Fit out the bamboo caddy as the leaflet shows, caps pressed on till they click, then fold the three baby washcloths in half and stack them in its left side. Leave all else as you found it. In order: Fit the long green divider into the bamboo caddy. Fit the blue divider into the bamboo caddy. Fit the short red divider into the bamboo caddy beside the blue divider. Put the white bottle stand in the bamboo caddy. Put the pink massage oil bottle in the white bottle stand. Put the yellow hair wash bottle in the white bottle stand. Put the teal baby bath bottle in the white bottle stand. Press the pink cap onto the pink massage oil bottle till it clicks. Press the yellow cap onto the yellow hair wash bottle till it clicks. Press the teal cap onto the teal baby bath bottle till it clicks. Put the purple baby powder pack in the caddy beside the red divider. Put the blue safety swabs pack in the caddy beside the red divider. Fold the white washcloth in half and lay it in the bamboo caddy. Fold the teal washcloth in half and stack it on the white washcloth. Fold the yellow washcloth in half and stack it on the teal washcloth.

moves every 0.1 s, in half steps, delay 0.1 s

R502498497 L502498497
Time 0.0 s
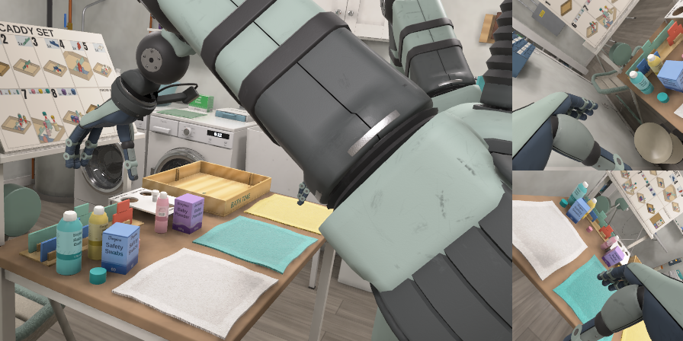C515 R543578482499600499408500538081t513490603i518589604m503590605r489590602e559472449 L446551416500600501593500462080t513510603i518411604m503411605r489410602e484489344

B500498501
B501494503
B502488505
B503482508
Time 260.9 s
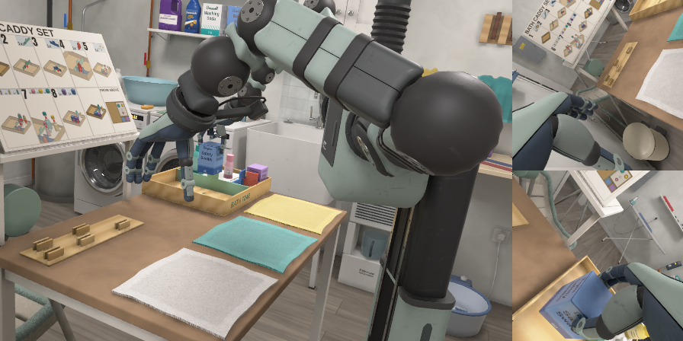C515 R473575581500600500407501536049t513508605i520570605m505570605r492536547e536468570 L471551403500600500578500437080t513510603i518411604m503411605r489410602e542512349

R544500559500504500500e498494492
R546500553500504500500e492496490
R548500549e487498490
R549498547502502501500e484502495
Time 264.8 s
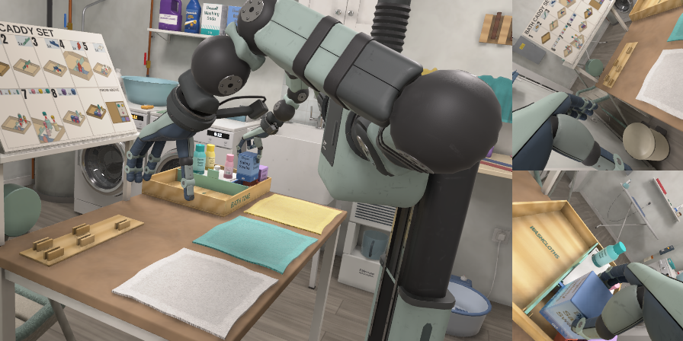C515 R501588616500600500409500541049t513508605i520570605m505570605r492536547e522481577 L471551403500600500578500437080t513510603i518411604m503411605r489410602e542512349

R503510499
R503510499
R503510499
R501510498
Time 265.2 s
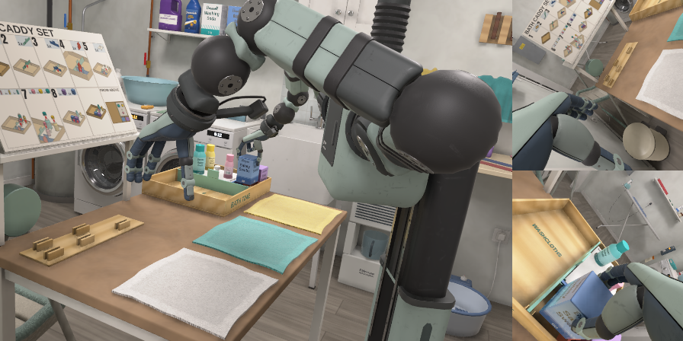C515 R502590616501600500409500541049t513508605i520570605m505570605r492536547e523483579 L471551403500600500578500437080t513510603i518411604m503411605r489410602e542512349

R501510498
R503510499
R503510499
R503510499
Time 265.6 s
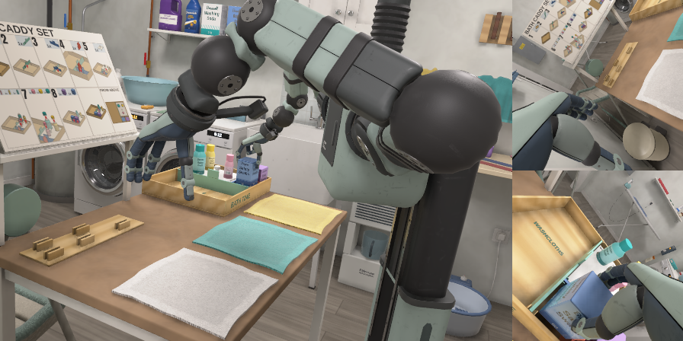C515 R501593615501600500409500541049t513508605i520570605m505570605r492536547e523485580 L471551403500600500578500437080t513510603i518411604m503411605r489410602e542512349

R502510501
R502510501
R503510499
R501508498
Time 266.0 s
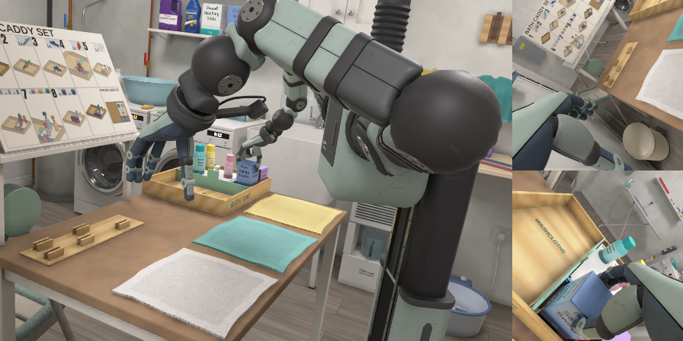C515 R502595616501600500409500541049t513508605i520570605m505570605r492536547e523487582 L471551403500600500578500437080t513510603i518411604m503411605r489410602e542512349

R501508498
R501510498
R503510499
R503510499
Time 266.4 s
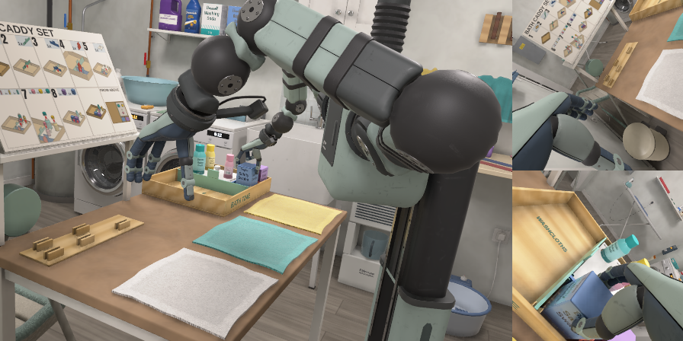C515 R501598616500600500409500541049t513508605i520570605m505570605r492536547e523489583 L471551403500600500578500437080t513510603i518411604m503411605r489410602e542512349

R503510499
R503510499
R503510499
R501510498
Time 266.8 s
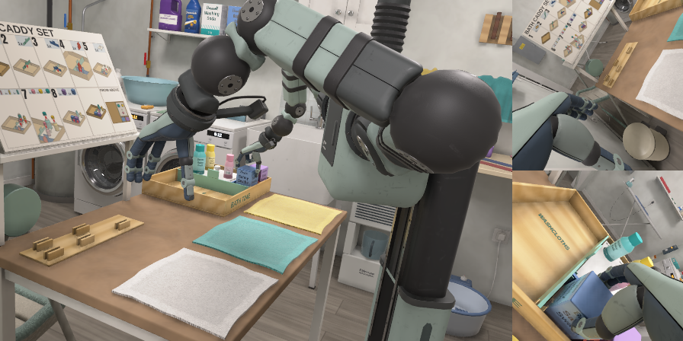C515 R502600616501600500409500541049t513508605i520570605m505570605r492536547e523491584 L471551403500600500578500437080t513510603i518411604m503411605r489410602e542512349

R500508500
R502508501
R503508499
R503498499
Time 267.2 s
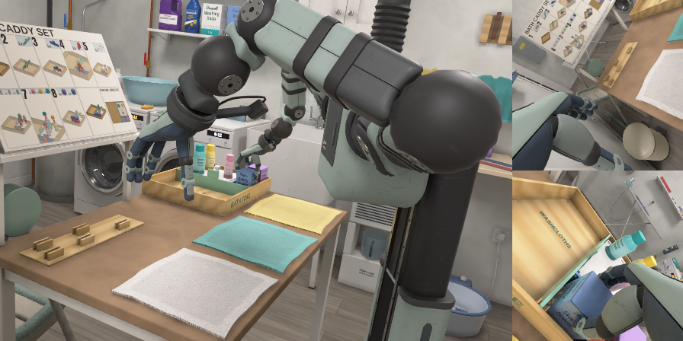C515 R501602616500600501409500541049t513507604i521569605m505569605r492536547e523492585 L471551403500600500578500437080t513510603i518411604m503411605r489410602e542512349

hold
hold
hold
hold
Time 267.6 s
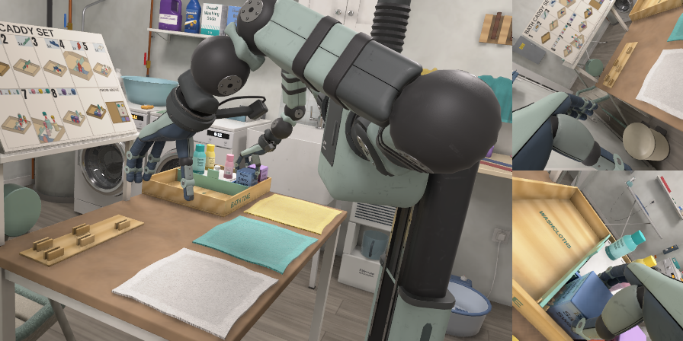C515 R502602616500600500409500541049t513507604i521569605m505569605r492536547e523492585 L471551403500600500578500437080t513510603i518411604m503411605r489410602e542512349

hold
Rt501518498i499492500m500492499
Rt500505500i500498500m500498500
Rt500499500i500501500m500501500
hold
Rt500499500
Ri500501500m500501500
Rt500498500i500503500m500503500
Rt500494500i500508500m500508500r500499503
Rt500492500i500509500m500510500r500499504
Rt500494500r500499504
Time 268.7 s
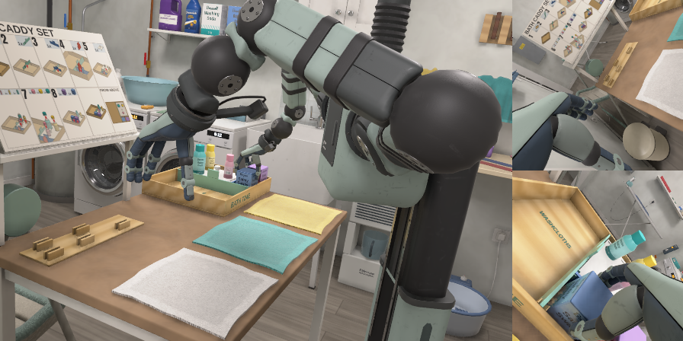C515 R502602616501600500409500541060t513502605i520575605m505575605r492536547e523492585 L471551403500600500578500437080t513510603i518411604m503411605r489410602e542512349

Rr500499505
Rm501501500r500499505
hold
Rt500501500
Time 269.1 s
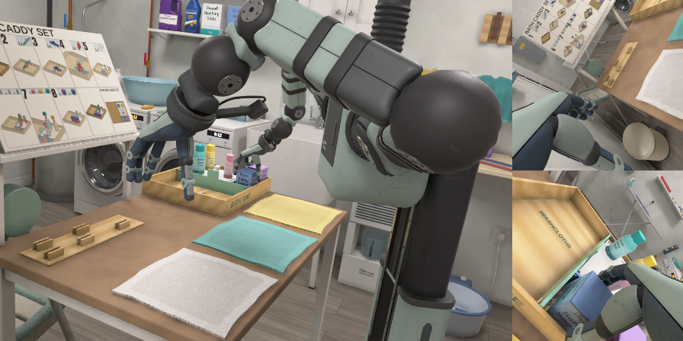C515 R502602616501600500409500541073t512496604i521581605m505582605r492534553e523492585 L471551403500600500578500437080t513510603i518411604m503411605r489410602e542512349

hold
hold
R503490499
R503480499
R501472498
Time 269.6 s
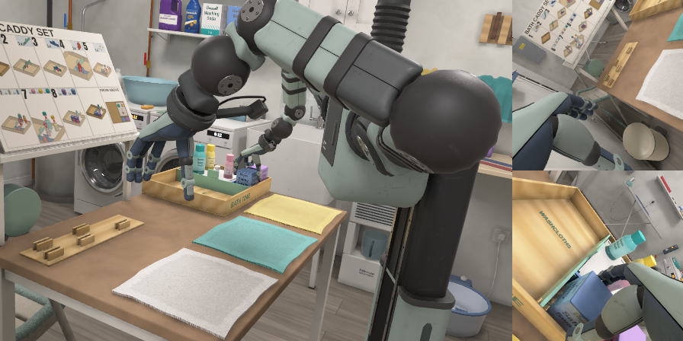C515 R502602616501600500409500541072t513497605i520581605m506582605r492534555e523491585 L471551403500600500578500437080t513510603i518411604m503411605r489410602e542512349

R501464498499500502500
R503458499
R501456498
R499456497
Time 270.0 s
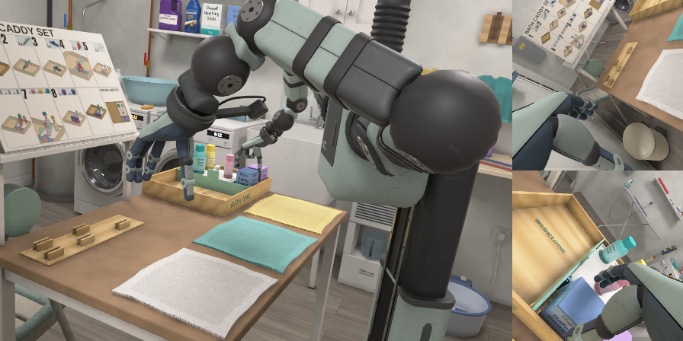C515 R502594616500600500409500541072t513497605i520581605m506582605r492534555e523486581 L471551403500600500578500437080t513510603i518411604m503411605r489410602e542512349

R497456494m500499500
R489456484500496500500 L504502500500502500500
R479456473500492500500i499499500 L507504504500504500500t500499500i500501500m500501500r500502500
R468464460500488500500t500501500 L510508506500508500500t500496501i500502501
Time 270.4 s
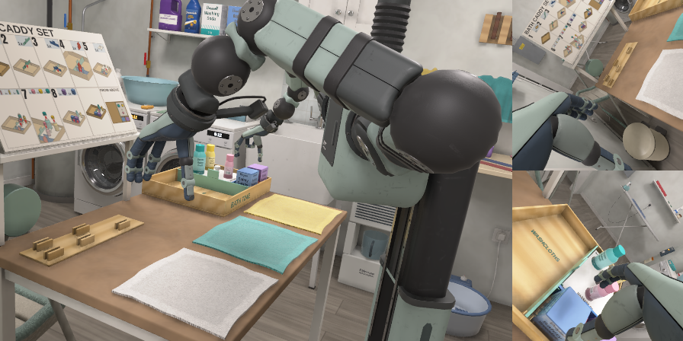C515 R500585614500600500408500540071t513497605i520581605m506581605r492534555e522479575 L471551403500600500578500437080t513510603i518411604m503411605r489410602e542512349

R458474449500486500500m500499500 L511510509500510500500t500499500i500501500r500501500
R454482445500484500500t500504500i500498500m500498500 L513510510500512500500i500501500m500502500r500501500
R452484444500484500500t500501500 L514510511500512500500t500499500i500501500m500503500r500502500
R454486445500484500500t500503500i500498500m500498500 L513512513500510500500t500499501m500502500
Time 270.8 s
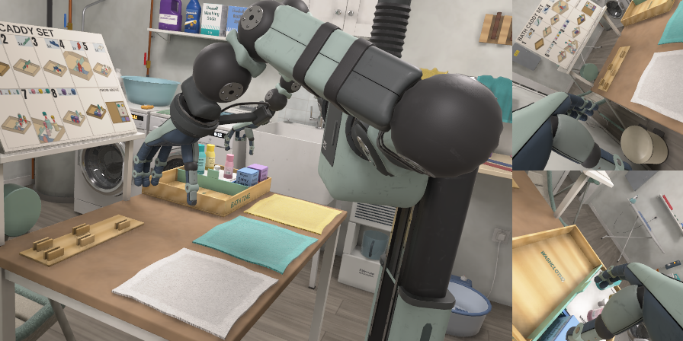C515 R491579604500600500405500530069t513499605i520580605m506580605r492534555e518474566 L473553405500600500573500432080t513508604i518413605m503412605r490412602e542513349

R455488443497484501500t499500500 L515514514500510500500t500498501i500502501m500502500r500502500
R457492440497482501500t499500500 L519516516500514500500
R460496434500480500500t500499500 L519518518500518500500t500498500m500502500r500502500
R465500430500476500500t501500500m500499500 L520520521500520500500t500496501i500503500m500501500r500501500
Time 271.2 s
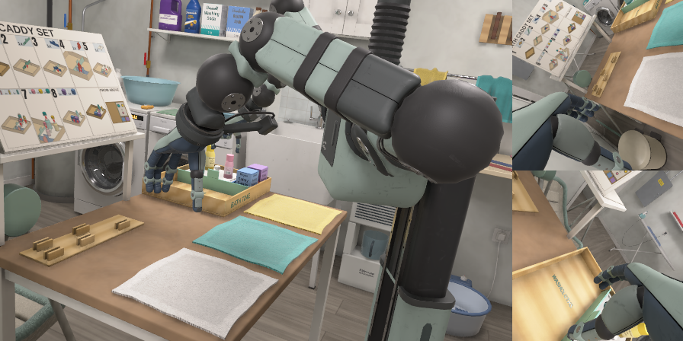C515 R481576591500600499402500518066t512500605i520578605m506579605r492534555e514472557 L476556408500600500566500425080t513507604i518414605m503414605r490414602e543514349

R468502428500474500500t500501500i500499500 L522520522502522501500t500491502i500505501m500502500r500502500
R472506425500476500500t500504500i500497500m500498500 L524522526502524501500t500499500i500501500
R474506426499476502500t500501500i500499500m500499500 L526524527500526500500t500497500i500501500r500502500
R471506427499474502500 L525526529500526500500t500490501i500504501m500504500
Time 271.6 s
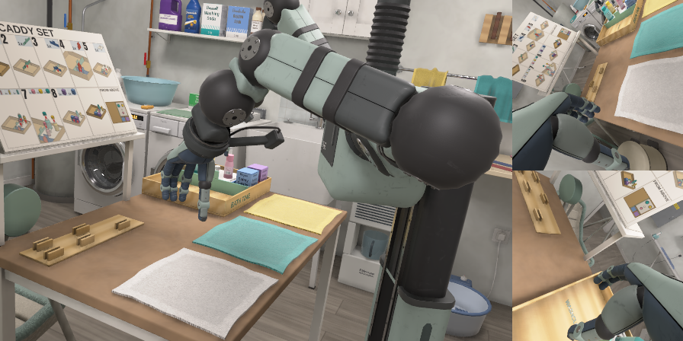C515 R473577575500600500400500500063t512501605i520577605m506578605r492534555e509471549 L480561413499600500553500415071t513501606i518418606m503416605r490416602e543515349

R471508427500474500500t500500499m500499500 L525526529501524498500t500501499i500501499m500502500r500502500
R471508427500474500500t500501500 L525524529500524500500t500499500i500501500m500502500
R472506425500474500500i500499500 L525524529500524500500t500494500i500504500m500503500r500502500
R474506426500476500500 L526526527500524500500t500503499i500500499m500501500
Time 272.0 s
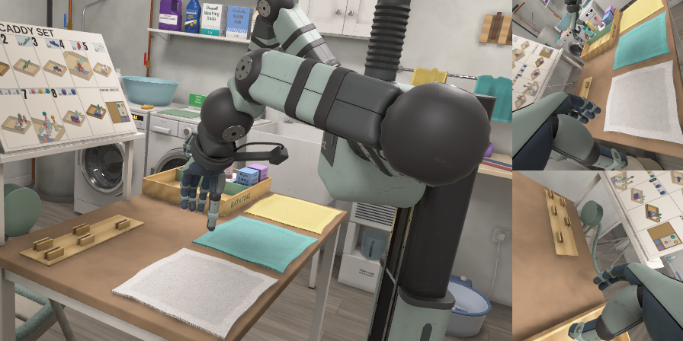C515 R467579559500600500402500480062t513502604i520577605m505577605r492534555e506472542 L485567419500600500536500407066t513499605i518420606m503419605r490418602e540515349

R477508426500476500500m500499500 L526526527500524500500t500499500i500501500m500502500r500502500
R481508426499476502500 L521524527502522501500t500506499i500497499m500501500
R486510429497476501500 L522524525500520500500t500499500i500501500
R492512430498478499500i500499500e484512460 L521522524500520500500t500494500i500504500m500503500r500501500
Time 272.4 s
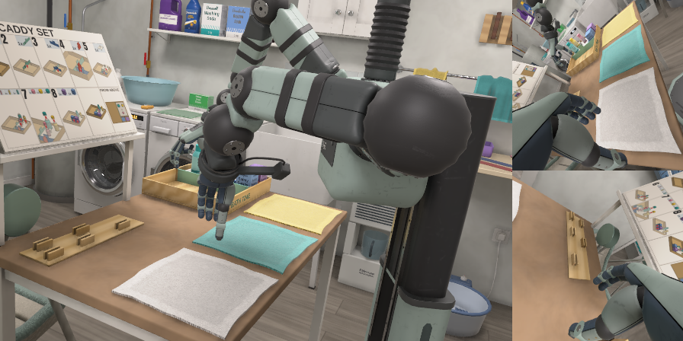C515 R461581542500600500407500462061t513503605i520576605m505576605r492534555e502473533 L490573425500600500519500402064t513498605i518421606m504421605r490420602e536514350

R499512432500480500500t500501500e487512455 L519522523500518500500t500500499i500501500m500501500r500501500
R502512429499480502500e489510459 L518522520500516500500t500499500i500502500m500502500r500501500
R504512430499478502500m500499500 L518520520500516500500t500503499i500499500m500501500r500502500
R503512432500478500500 L517520522502516501500m499500500
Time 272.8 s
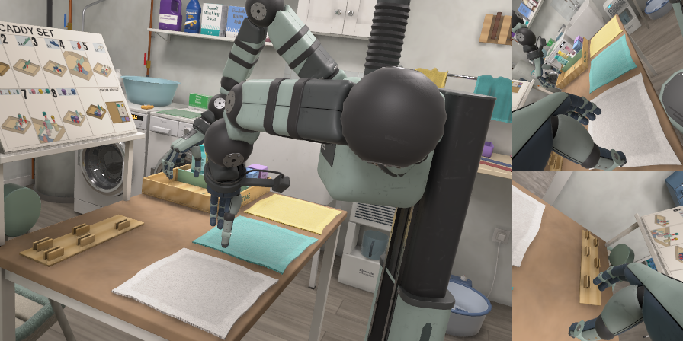C515 R460584527500600500415500448060t513503605i520575605m505576605r492534555e500475524 L494578430500600500505500400061t513497605i518423606m504423605r490421602e531512352

R503512432500480500500i500499500 L517522522500516500500t500501500m500501500
R504512430500480500500 L517522522500516500500i500501500m500501500
R503512432500480500500e499506483 L517520522500516500500t500499500i500501500r500501500
R503512432500480500500t500501500e498504496 L517520522500516500500t500496500
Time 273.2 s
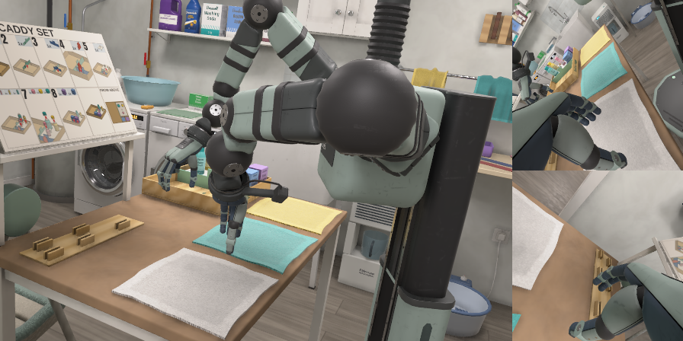C515 R460586511500600500424500435059t513503605i520575605m505575605r492534555e499478516 L497583434500600500493500400062t513498605i518423606m503424605r490423602e525511355

R503512432497480501500e495506497 L519522523500516500500t500492500i500502500m500502500r500502500
R503512432498480499500e494510494 L517520522502516501500t499500500i500499500m500501500
R503512432500480500500m500499500e493510496 L516520521500516500500t500501500i500501500m500501500
R504512430500480500500e491512495 L516522521500516500500t500503500i500501500
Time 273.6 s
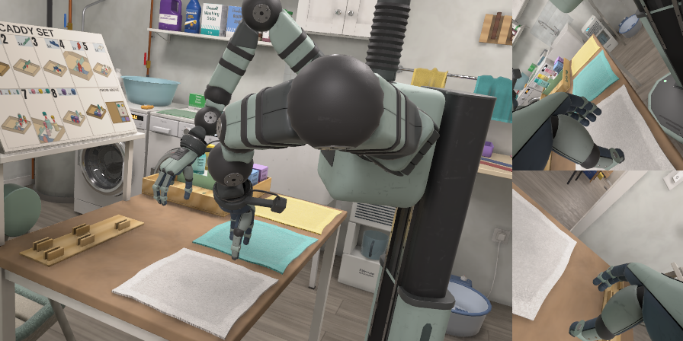C515 R461589496501600500435500424058t513504605i520574605m505575605r492534555e498479514 L501588439500600500481500402055t513493605i517424606m503425605r490424602e519512358

R503514432499480502500i500499500e488516497 L517522519500518500500t500501500i500501500m500501500r500501500
R502518438499480502500t500501500e485524491 L515522518500516500500t500499500i500499500
R502522445500480500500e481528489 L513524517500514500500t500494500i500502500m500502500
R503522460500486500500e480526502 L511524516500512500500t500500499i500501500m500501500
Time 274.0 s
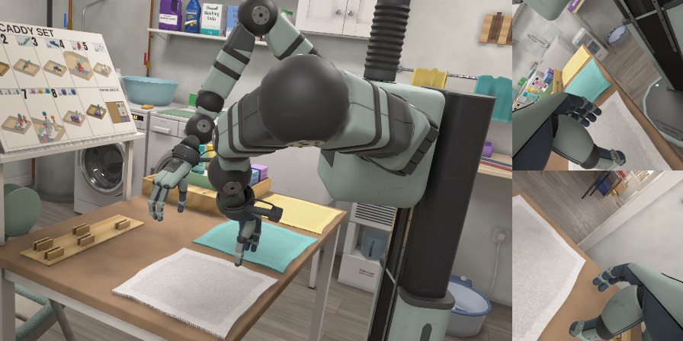C515 R461593481500600500447500415057t513504605i520574605m505574605r492534555e496482513 L504593443500600500468500405057t512495605i517425606m503426605r490425602e511512363

R503520472500492500500e482524503 L511524516t500499500
R504522481e485524494 L511524513500504500500t500503500i500501500
R504524486499496502500e486526489 L510524511500504500500
R502526485499496502500e485528494 L507526509500504500500
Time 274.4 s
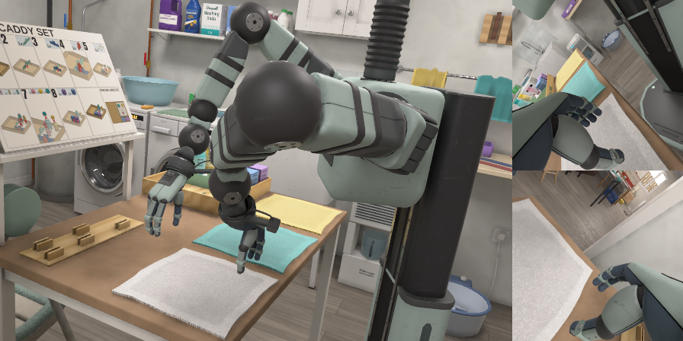C515 R461598474501600500454501411056t513505605i519574605m505574605r492534555e493487512 L505599446500600500462500407054t512494604i517426606m503427605r490425602e506515367

R501526487500496500500e484530504 L505524508502504501500
R502524489500496500500e483528509 L505522508502504501500
R502520492e484526507 L505520508
R501516494500498500500 L505514508499502502500
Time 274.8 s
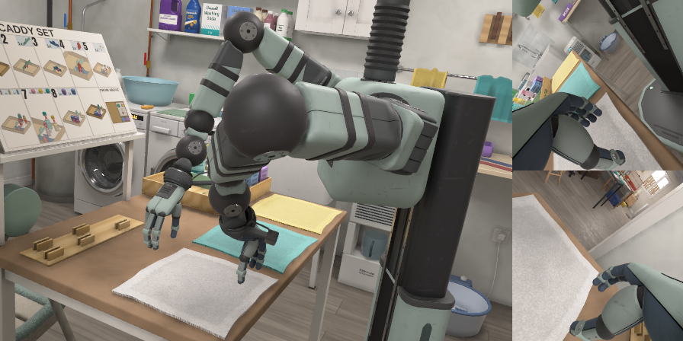C515 R461604471500600500457500410056t513505605i519574605m505574605r492534555e490492512 L506604447500600501460501409055t512495605i517427606m503427605r490425602e503518369

R503512495 L504510505
R502506497 L503506502500502500500
hold
hold
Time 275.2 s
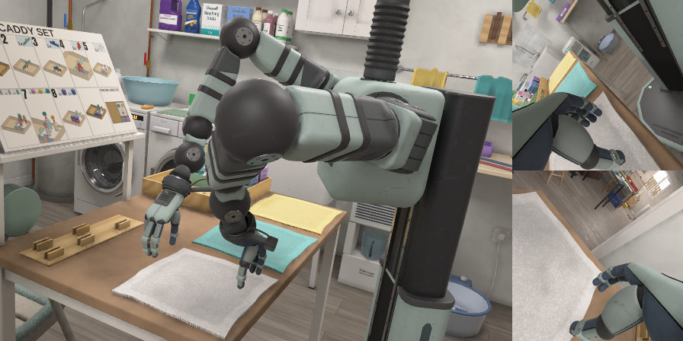C515 R461607469501600500458500409056t513505605i519574605m505574605r492534555e488495512 L507607448500600500458500409055t512495605i517427606m503427605r490425602e502520370

hold
hold
R502498504
R501498505
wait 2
